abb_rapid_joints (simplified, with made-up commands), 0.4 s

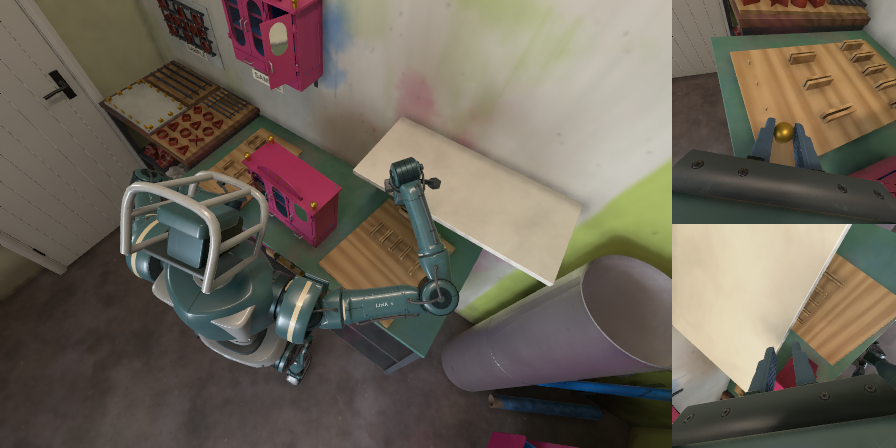R joints 119 66 -88 103 94 -96 -79, 473 -338 466, 42 0 -91, -82 -44 -37, 22. L joints 73 52 -117 105 19 -80 -53, 483 365 71, 54 54 -65, 71 -71 0, 25. Torso joints 495. Base. Camera -138 -344 1234, 48 16 -86, 36 -93 3
T_ROB_R: MoveAbsJ [119.4,66.2,-87.5,103.4,93.7,-96.1,-78.8], v10, fine, tool0;
T_ROB_R: g_MoveTo 22.3;
T_ROB_L: MoveAbsJ [73.3,51.7,-116.8,104.9,18.7,-80.3,-52.7], v10, fine, tool0;
T_ROB_L: g_MoveTo 25.3;
Set_torso [494.7];
Set_base [0.0,0.0,0.0];

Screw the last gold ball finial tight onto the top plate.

T_ROB_L: MoveAbsJ [84.8,53.5,-117.5,120.3,25.2,-89.7,-64.8], v300, fine, tool0;
T_ROB_L: g_MoveTo 20.5;
Set_base [0.0,-0.1,0.0];
